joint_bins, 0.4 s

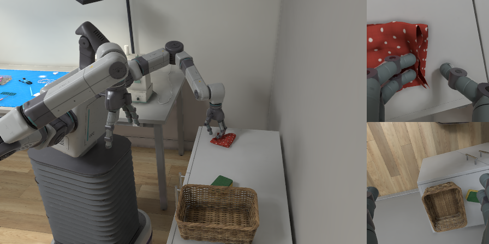R joints 160 61 -111 101 -58 113 132, 435 -290 388, 0 0 -100, 0 100 0, 126, tips 0 -75 146, 12 74 147, -12 74 147. L joints 124 66 -119 120 91 -76 37, 556 334 27, 0 0 -100, -97 25 0, 30, tips 0 24 145, 12 -23 146, -12 -23 146. Torso joints 157. Camera 947 -1029 926, -33 80 -51, 93 37 -3

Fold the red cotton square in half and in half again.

127 128 128 128 128 127 128 255 128 128 128 128 128 128 128 128 128 135 108 136 103 148 119 120 61 128 128 128 128 128 128 128 128 128 129
